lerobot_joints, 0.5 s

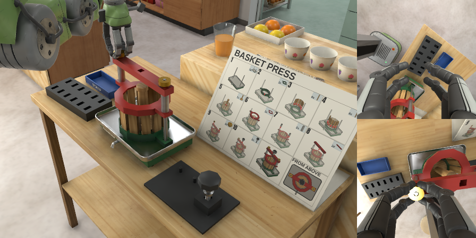R joints -39 29 43 28 136 125 -86, 514 159 253, -1 0 -100, -15 -99 0, 2, tips 20 -9 146, 18 9 146, -18 10 146, -18 -11 146. L joints 29 -31 88 58 65 -154 -111, 400 378 284, 0 0 -100, 83 55 -1, 32, tips 18 24 147, 18 -24 146, -18 -24 147, -18 24 147. Torso joints 822. Base. Camera -22 -709 728, 54 61 -58, 75 -66 1
{"right_j1.pos": -39.4, "right_j2.pos": 29.3, "right_j3.pos": 43.2, "right_j4.pos": 28.0, "right_j5.pos": 136.0, "right_j6.pos": 125.4, "right_j7.pos": -86.2, "right_grip.pos": 1, "right_thumb_x.pos": 19.6, "right_thumb_y.pos": -8.6, "right_thumb_z.pos": 145.7, "right_index_x.pos": 18.4, "right_index_y.pos": 8.9, "right_index_z.pos": 145.7, "right_middle_x.pos": -18.4, "right_middle_y.pos": 10.3, "right_middle_z.pos": 145.7, "right_ring_x.pos": -18.4, "right_ring_y.pos": -10.8, "right_ring_z.pos": 145.6, "left_j1.pos": 29.5, "left_j2.pos": -31.1, "left_j3.pos": 87.5, "left_j4.pos": 58.4, "left_j5.pos": 65.1, "left_j6.pos": -153.8, "left_j7.pos": -110.7, "left_grip.pos": 26, "left_thumb_x.pos": 18.2, "left_thumb_y.pos": 24.1, "left_thumb_z.pos": 146.7, "left_index_x.pos": 18.4, "left_index_y.pos": -24.3, "left_index_z.pos": 146.3, "left_middle_x.pos": -18.4, "left_middle_y.pos": -23.9, "left_middle_z.pos": 146.6, "left_ring_x.pos": -18.4, "left_ring_y.pos": 23.9, "left_ring_z.pos": 146.9, "t1.pos": 822.3, "forward.pos": 0.0, "left.pos": 0.0, "turn_left.pos": 0.0}

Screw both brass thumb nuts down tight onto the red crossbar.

{"right_j1.pos": -39.4, "right_j2.pos": 31.1, "right_j3.pos": 34.9, "right_j4.pos": 37.6, "right_j5.pos": 132.4, "right_j6.pos": 130.8, "right_j7.pos": -28.4, "right_grip.pos": 0, "right_thumb_x.pos": 18.5, "right_thumb_y.pos": -6.9, "right_thumb_z.pos": 144.9, "right_index_x.pos": 18.4, "right_index_y.pos": 5.1, "right_index_z.pos": 144.9, "right_middle_x.pos": -18.4, "right_middle_y.pos": 6.7, "right_middle_z.pos": 144.9, "right_ring_x.pos": -18.4, "right_ring_y.pos": -7.8, "right_ring_z.pos": 144.6, "left_j1.pos": 29.4, "left_j2.pos": -31.0, "left_j3.pos": 87.5, "left_j4.pos": 58.3, "left_j5.pos": 65.1, "left_j6.pos": -153.8, "left_j7.pos": -110.7, "left_grip.pos": 26, "left_thumb_x.pos": 17.9, "left_thumb_y.pos": 24.2, "left_thumb_z.pos": 146.7, "left_index_x.pos": 18.4, "left_index_y.pos": -24.0, "left_index_z.pos": 146.2, "left_middle_x.pos": -18.4, "left_middle_y.pos": -24.0, "left_middle_z.pos": 146.1, "left_ring_x.pos": -18.4, "left_ring_y.pos": 23.8, "left_ring_z.pos": 147.0, "t1.pos": 822.3, "forward.pos": 0.0, "left.pos": 0.1, "turn_left.pos": 0.0}
